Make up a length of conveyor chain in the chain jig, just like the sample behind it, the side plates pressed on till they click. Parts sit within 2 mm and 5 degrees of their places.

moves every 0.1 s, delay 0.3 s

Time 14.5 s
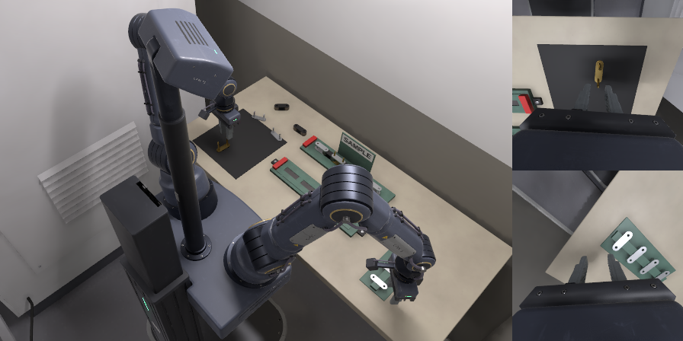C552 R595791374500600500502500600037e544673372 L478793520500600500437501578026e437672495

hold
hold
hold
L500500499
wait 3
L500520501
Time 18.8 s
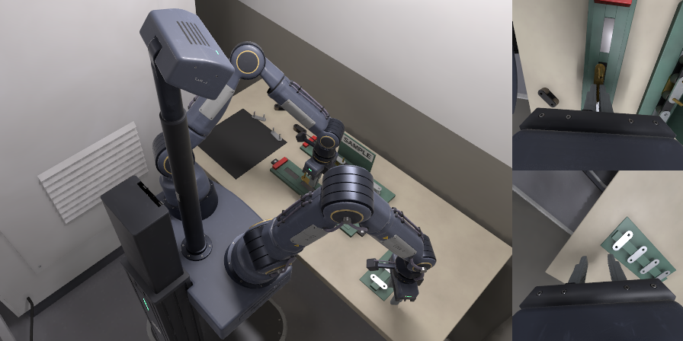C552 R596791374500600500502500600037e544673372 L550798469489599498570509570005e497695497

hold
hold
hold
hold
hold
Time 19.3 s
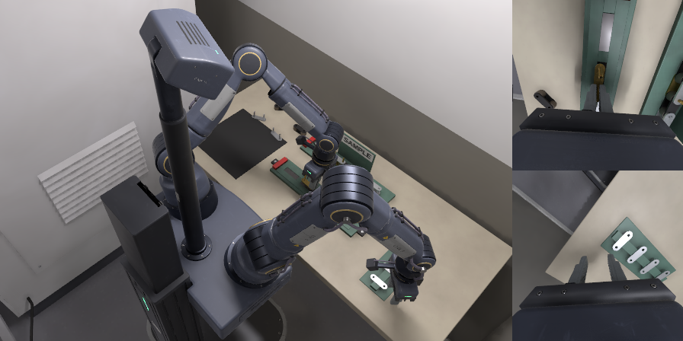C552 R595791374500600500502500600037e544673372 L550799469490599498571509570005e498695497

L498499500
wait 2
L498506501
L498512502
L499509501
L501504500
L502501500
L502501500
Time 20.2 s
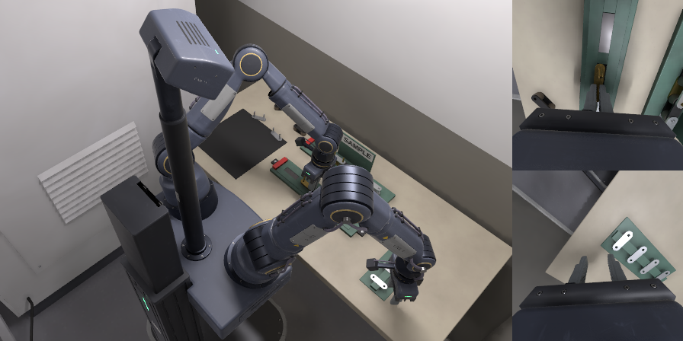C552 R595791374500600500502500600037e544673372 L550802470490599498570509570005e498696497

L501501500502500494500
L500500500503500489517
hold
L500500500500500497500
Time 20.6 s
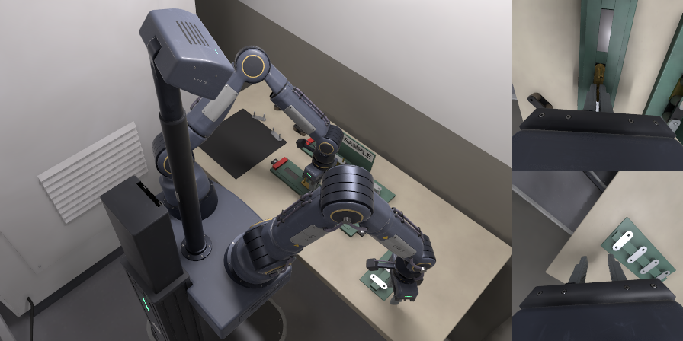C552 R595791374500600500502500600037e544673372 L551803470489599498570509570005e500697497

L500500500500500499500
hold
hold
hold
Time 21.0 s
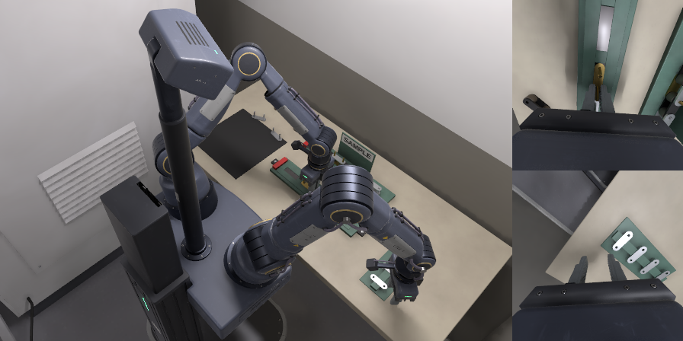C552 R595791374500600500502500600037e544673372 L551803470500600500571500571016e497694496

hold
L499476500500500500504
L497456503
L490464520500501500500
L482483538500502500500
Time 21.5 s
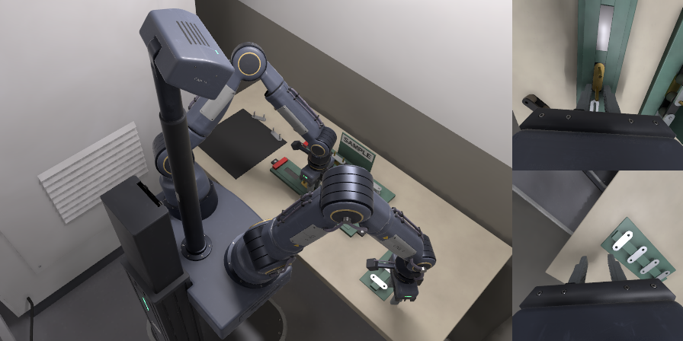C552 R595791374500600500502500600037e544673372 L551802470499600500571501571022e495692496

L478494547500503500500
L477499548500503500500
L477501548500503500500
L478502548500503500500
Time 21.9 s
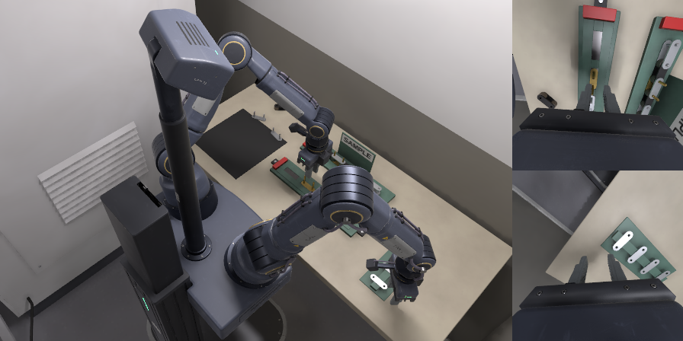C552 R595791374500600500502500600037e544673372 L547789478500600500572500569022e486687500

L477502549500503500500
L477503549500503500500e476504519
L478503547500503500500e478505517
L478504547501503500500e480505515
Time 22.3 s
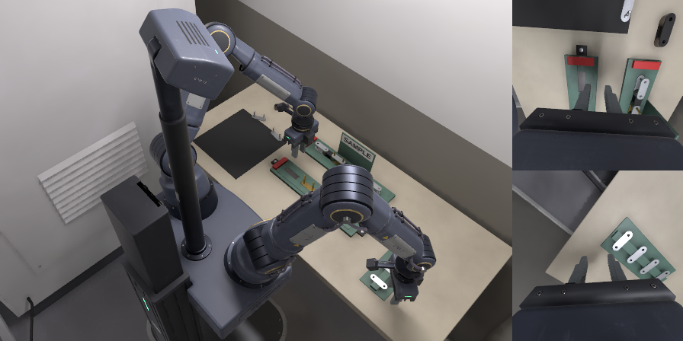C552 R595791374500600500502500600037e544673372 L537790502500600500576500565026e471687510

L480506541501502500500
L483509535500502500500
L490511521
L496510507
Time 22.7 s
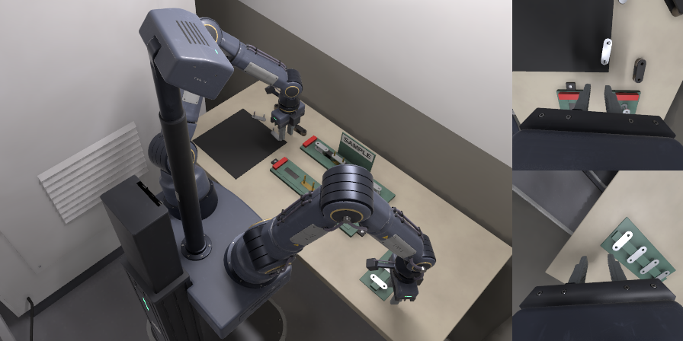C552 R595791374500600500502500600037e544673372 L527792523500600500579500562026e462689517

L499506500
hold
hold
hold
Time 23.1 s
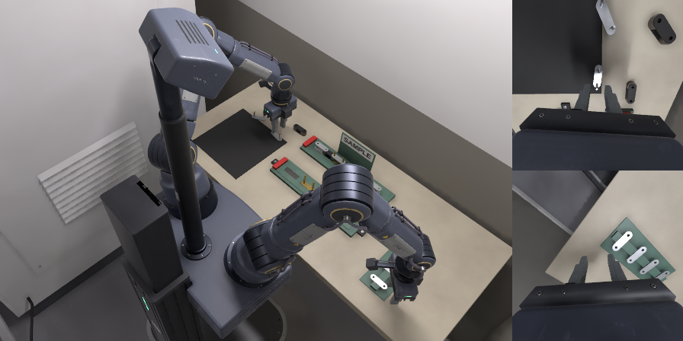C552 R595791374500600500502500600037e544673372 L524796531500600499579500561026e461691520

hold
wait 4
L503513495500502500500
L505525492500503499500
L503523494
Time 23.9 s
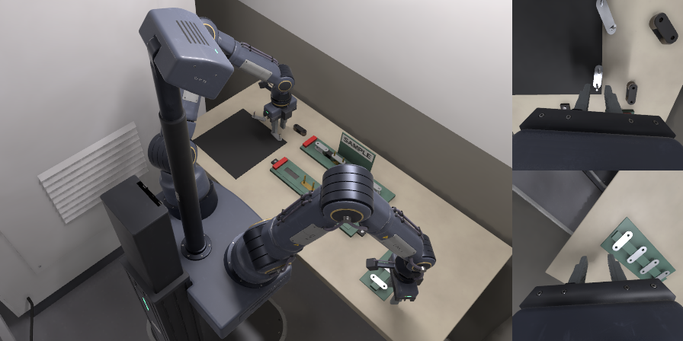C552 R595791374500600500502500600037e544673372 L524796531500600500579500561026e462691520

L500512498501501500500
hold
L499501499
L499500500
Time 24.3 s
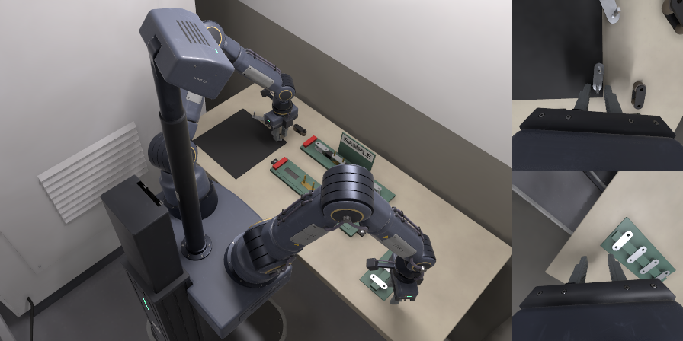C552 R595791374500600500502500600037e544673372 L526805529500600500581500558026e467695522

L499500500500500500474
L499499500
hold
hold
hold
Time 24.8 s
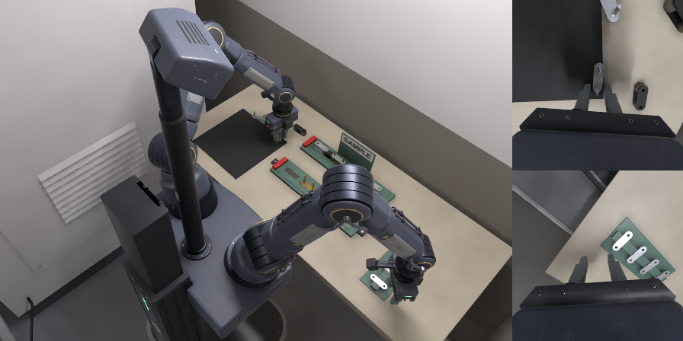C552 R595791374500600500502500600037e544673372 L526806529500600501581500558026e467695522

hold
hold
hold
hold
